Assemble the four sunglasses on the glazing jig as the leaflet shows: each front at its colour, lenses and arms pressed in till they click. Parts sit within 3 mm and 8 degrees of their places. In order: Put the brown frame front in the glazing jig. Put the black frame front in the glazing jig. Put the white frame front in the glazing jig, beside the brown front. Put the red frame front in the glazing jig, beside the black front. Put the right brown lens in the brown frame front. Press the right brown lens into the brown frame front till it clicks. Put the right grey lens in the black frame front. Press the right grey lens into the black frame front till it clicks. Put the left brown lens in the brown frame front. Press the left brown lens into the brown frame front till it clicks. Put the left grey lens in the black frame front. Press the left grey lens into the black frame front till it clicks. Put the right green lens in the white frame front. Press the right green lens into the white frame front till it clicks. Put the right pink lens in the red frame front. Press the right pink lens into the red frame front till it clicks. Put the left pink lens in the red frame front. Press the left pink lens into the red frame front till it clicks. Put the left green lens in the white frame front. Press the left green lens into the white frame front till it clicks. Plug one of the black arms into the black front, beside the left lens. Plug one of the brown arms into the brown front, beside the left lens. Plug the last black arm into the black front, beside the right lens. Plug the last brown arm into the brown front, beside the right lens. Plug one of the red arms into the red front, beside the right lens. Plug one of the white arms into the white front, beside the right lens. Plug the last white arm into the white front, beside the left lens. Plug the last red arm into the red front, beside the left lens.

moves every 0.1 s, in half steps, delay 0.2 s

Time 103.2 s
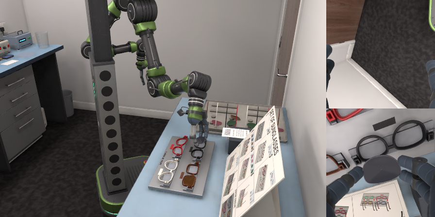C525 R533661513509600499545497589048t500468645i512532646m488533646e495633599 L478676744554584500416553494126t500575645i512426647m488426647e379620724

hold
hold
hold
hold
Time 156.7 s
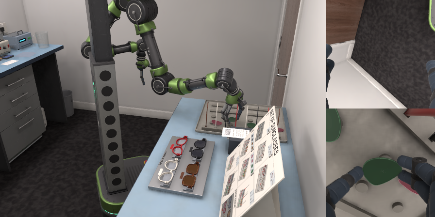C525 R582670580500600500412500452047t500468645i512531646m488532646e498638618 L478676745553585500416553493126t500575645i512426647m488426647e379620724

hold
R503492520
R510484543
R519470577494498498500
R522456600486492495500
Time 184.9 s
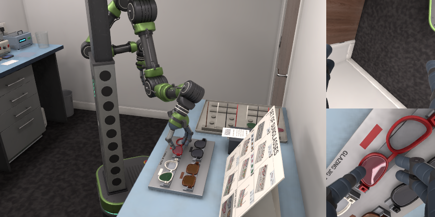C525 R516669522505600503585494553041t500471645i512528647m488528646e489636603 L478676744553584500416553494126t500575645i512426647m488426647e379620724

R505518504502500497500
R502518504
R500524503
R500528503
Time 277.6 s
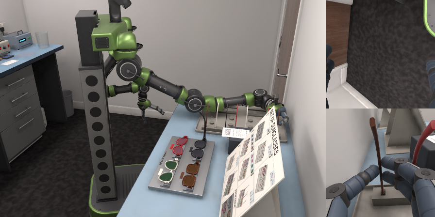C525 R627660551476508403403500524002t500489646i512508647m488509647e537658608 L479739714553585491416553508126t500575645i512426647m488426647e378681710

R498468503t500510496i500493497m500492497
Rt500509496i500493497
R497492500t500509496i500492497m500492497
hold
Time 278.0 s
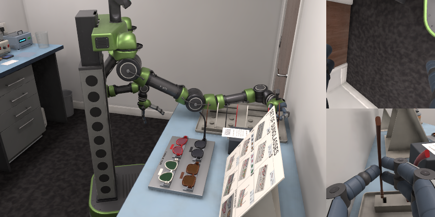C525 R627655552476508403403500524000t500491645i512508647m488507647e537657608 L479739714553585491416553508126t500575645i512426647m488426647e378681710

hold
R503494520
R506486538
R508460549500506493500
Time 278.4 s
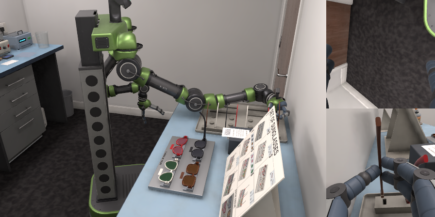C525 R627654552476508403403500524000t500491645i512508647m488507647e537657608 L479739714553585491416553508126t500575645i512426647m488426647e378681710

R501432541502510484500
R487396507502518474500
R470370470506526466500
R457356434505530461500
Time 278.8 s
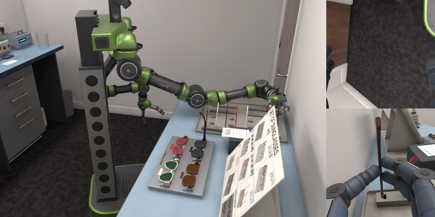C525 R628648558473510404404505527000t500491645i512508647m488507647e541650611 L479739714553585491416553508126t500575645i512426647m488426647e378681710

R450354414505532461500
R447360401504530462500
R449364393502526464500
R451370384501522466500
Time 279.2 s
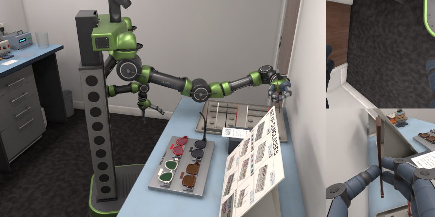C525 R622626548461519410412522542000t500491645i512508647m488507647e545640605 L479739714553585491416553508126t500575645i512426647m488426647e378681710

R453376378499518469500
R456384370496514472500
R458390364495510474500
R462398360493506477500
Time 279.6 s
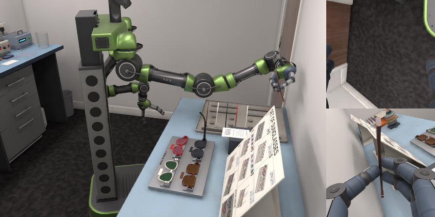C525 R614606530455528415424537553000t500491645i512508647m488507647e547629594 L479739714553585491416553508126t500575645i512426647m488426647e378681710

R463404355489502479500
R463412351486498482500
R463418348482494484500
R463422345481490485500
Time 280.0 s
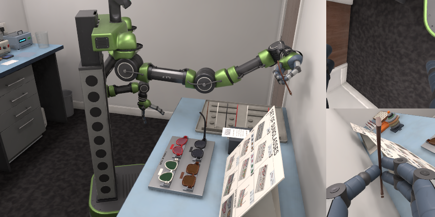C525 R609590507455530416432549554000t500491645i512508647m488507647e546619581 L479739714553585491416553508126t500575645i512426647m488426647e378681710

R463426345478486486500
R461430344476482489500
R461434344475480490500
R458438341472476491500
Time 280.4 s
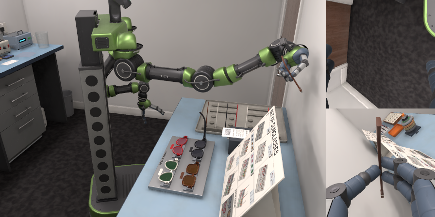C525 R604578482462525411434560545000t500491645i512508647m488507647e542614568 L479739714553585491416553508126t500575645i512426647m488426647e378681710

R456444340470472492500
R452450339468466493500
R450458345465460496500
R454472376470462500500
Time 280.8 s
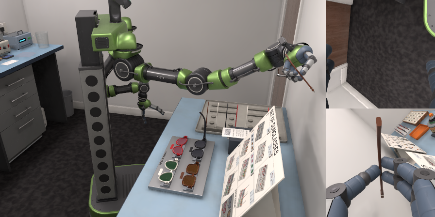C525 R598568456475512404432569527000t500491645i512508647m488507647e534612554 L479739714553585491416553508126t500575645i512426647m488426647e378681710

R460486414476468502500
R469494446480474503500t500508497i500492496
R472498458483476502500
R472498461483478502500
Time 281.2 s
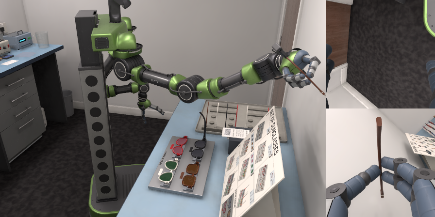C525 R591563436494497400430571503000t500491645i512508647m488507647e525618543 L479739714553585491416553508126t500575645i512426647m488426647e379681710

R469496461482478501500
R464500462480474503500
R441520459476458512500
R414542464469442521500
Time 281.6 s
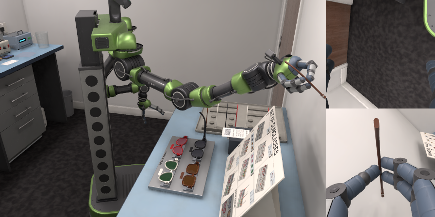C525 R588563429506488401430570487000t500491645i512507646m488507647e519623538 L479739714553585491416553508126t500575645i512426647m488426647e379681710

R385568485466432532500
R369582513468428538500
R363588544474432540500
R367592564478438541500
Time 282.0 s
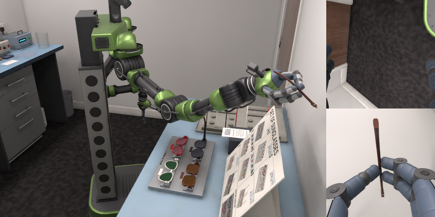C525 R576570424537475410431557456000t500491645i512507646m488507647e501639529 L479739714553585491416553508126t500575645i512426647m488426647e379681710

R372594578483444542500 L500500503
R380594584485452542500
R388594590488458541500
R397596595490462540500
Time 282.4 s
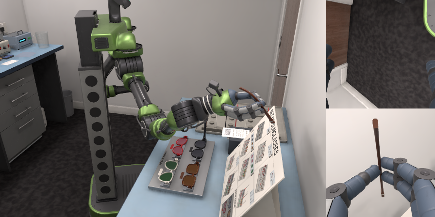C525 R556584434569478431440536428000t500491645i512507646m488507647e481654527 L479739714553585491416553508126t500575645i512426647m488426647e379682710

R405600601491468538500
R414602605493472535500
R426606609493476532500
R436606612494478528500
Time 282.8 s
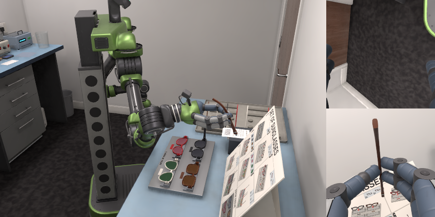C525 R540601449584491447449519416000t500491645i512507646m488507647e470664531 L479739714553585491416553508126t500575645i512426647m488426647e379682710

R447610615493482525500
R453610617492484524500
R457612621492486524500
R460610621493488522500
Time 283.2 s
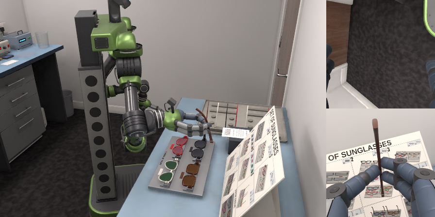C525 R529618467590503457457509410000t500491645i512507646m488507647e463677541 L479739714553584491416553508126t500575645i512426647m488426647e379682710

R463610623495490524500
R471606616494490521500
R494594594497492518500
R517576563497494513500
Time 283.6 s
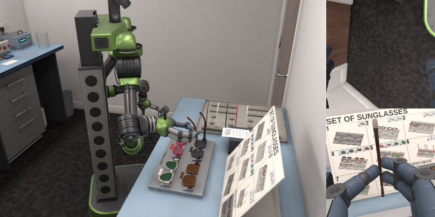C525 R523637486591513461461500408000t500491645i512507646m488507647e460690556 L479739714553584491416553508126t500575645i512426647m488426647e379682710

R535552530
R540532508
R528516499
hold
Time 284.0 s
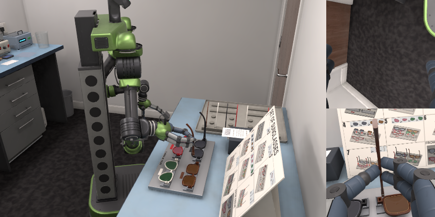C525 R525649496591519464464496407000t500491645i512507646m488507647e461694564 L479739714553584491416553508126t500575645i512426647m488426647e379682710

hold
R502496501
hold
hold
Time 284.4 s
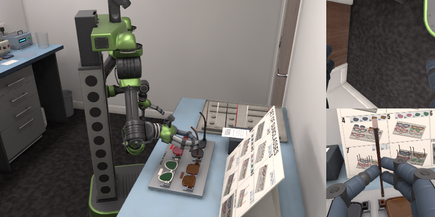C525 R528650495591519464464496407000t500491645i512507646m488507647e461694564 L479739714553584491416553508126t500575645i512426647m488426647e379682710

hold
R500498503
R502498504
hold
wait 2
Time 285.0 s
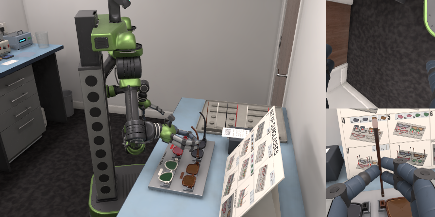C525 R528650495591519464464496407000t500491645i512507646m488507647e462694564 L479739714553584491416553508126t500575645i512426647m488426647e379682710

R500510503502500501500
R500522503505500504500
R500530503
R500528503505500504500
R500524503
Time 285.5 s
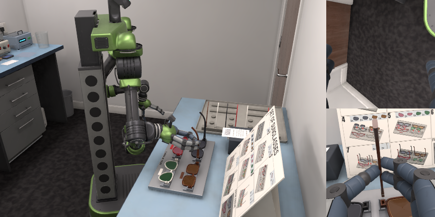C525 R528652495591520464464497407000t500491645i512507646m488507647e462695565 L479739714553584491416553508126t500575645i512426647m488426647e379682710

R500520503
hold
R499506502i500494498m500491496
hold
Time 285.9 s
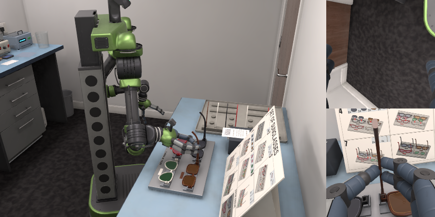C525 R528657495591522465464498407000t500491645i512507646m488507647e461695567 L479739714553584491416553508126t500575645i512426647m488426647e379682710

hold
hold
Rt500511495i500491496m500489495
R502502501t500519490i500485492m500483491
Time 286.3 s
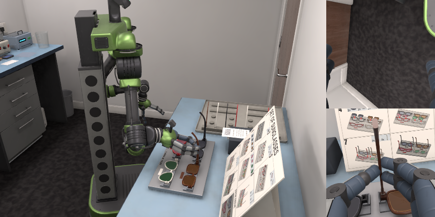C525 R528657495591522465464498407000t500491645i512508646m488507647e461695567 L479739714553584491416553508126t500575645i512426647m488426647e379682710

R502508501t500525485i500480489m500478488
R500514503
R500520503m500478488
R500526500
R501532498
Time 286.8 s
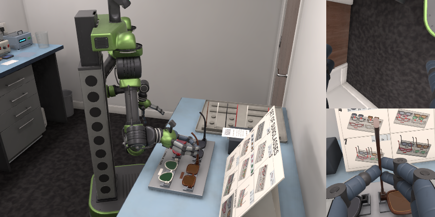C525 R528657496591521465464498407000t500492644i512507646m488507646e461696568 L479739714553584491416553508126t500575645i512426647m488426647e379681710

R502536497t500525485m500479489
R504538498
R505530496
R505506496t500518489
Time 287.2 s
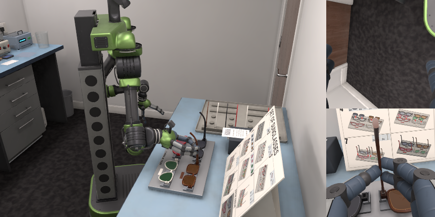C525 R528659496591521464464497407000t500494644i512507646m488506646e461697569 L479739714553584491416554508126t500575645i512426647m488426647e379682710

R502480501i500485492
R498476503
hold
hold
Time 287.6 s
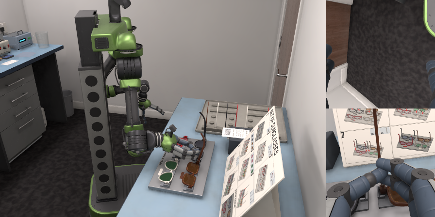C525 R529661495591522465464498407000t500501640i512502644m488501644e461696569 L479739714553585491416553508126t500575645i512426647m488426647e379682710

hold
Rt500513493i500487494m500486493
Rt500507496i500492496m500491496
Rt500505497i500494497m500494497
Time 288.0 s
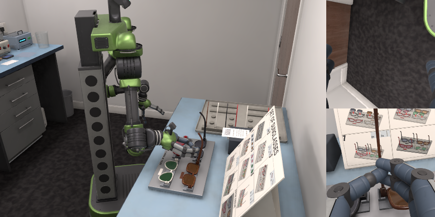C525 R528660495591522465464498407000t500501640i512502644m488501644e461696568 L479739714553584491416553508126t500575645i512426647m488426647e379682710

Rt500496501i500502500m500502500
Rt500486503i500511502m500512502
Rt500483504i500513502m500514502
Rt500485504i500511502
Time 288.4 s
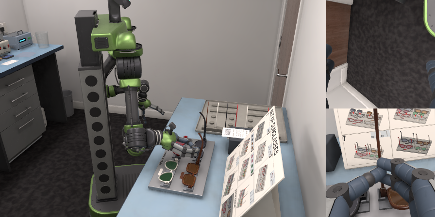C525 R528660495591522465464498407000t500497641i512505645m488504645e461696568 L479739714553584491416553508126t500575645i512426647m488426647e379682710

hold
hold
hold
Rt500501500
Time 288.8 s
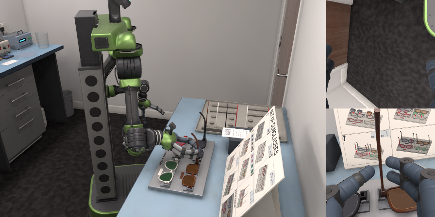C525 R528660495591522465464498407016t500483645i512516647m488516647e461696568 L479739714553584491416553508126t500575645i512426647m488426647e379682710

Ri500499500m500499500
R494496505
R480494510t500501501
R465492516
R454490520
R449482521498498499500
R448472518497498498500
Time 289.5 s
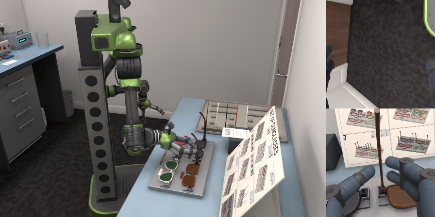C525 R525659497591522465464498407014t500484646i512515647m488515647e460697569 L479739714553584491416553508126t500575645i512426647m488426647e379682710

R455446513493496492500
R463412502488492486500
R478378493483490479500
R495352486478490476500
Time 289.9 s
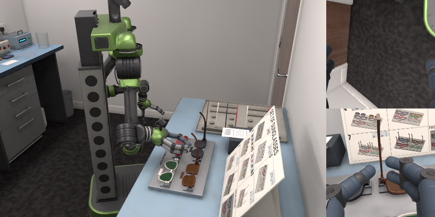C525 R517654499592519465465497406014t500484646i512515647m488515647e457696567 L479739714553584491416553508126t500575645i512426647m488426647e379682710

R513338483478490473500
R529330482478492470500
R542328482479494471500
R547330481479496471500
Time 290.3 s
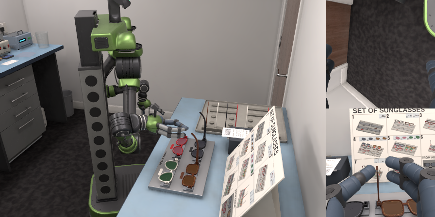C525 R517630496595504469470491405014t500484646i512515647m488515647e457688554 L479739714553584491416553508126t500575645i512426647m488426647e379682710

R553330483479496471500
R558332484482498471500
R564334486483500469500
R567336488485502471500
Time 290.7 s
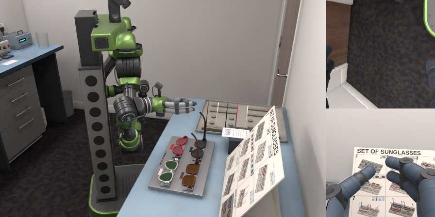C525 R524603493595486473471485406014t500484646i512515647m488515647e462676540 L479739714553584491416553508126t500575645i512426647m488426647e379682710

R570338491486502469500
R576338493486504469500
R579342495487506467500
R584344499487508467500
